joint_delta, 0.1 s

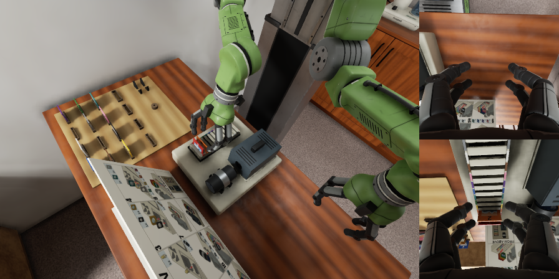R joints -53 -24 52 66 18 -100 -6, 362 80 107, 29 0 -96, 0 100 0, 57, tips 19 -37 146, 18 37 146, -18 36 146, -18 -35 146. L joints 54 -24 36 96 53 -139 -91, 259 444 150, 0 0 -100, 0 100 0, 67, tips 18 41 146, 18 -41 146, -18 -41 146, -18 41 146. Torso joints 806. Base. Camera 600 329 623, -39 -39 -83, -78 62 8

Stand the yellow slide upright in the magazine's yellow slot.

R511487531514524457499501t500500500i500501500m500502500r500498500 L500500500500500500500501t500500500i500499500m500499500r500500500 B500500500
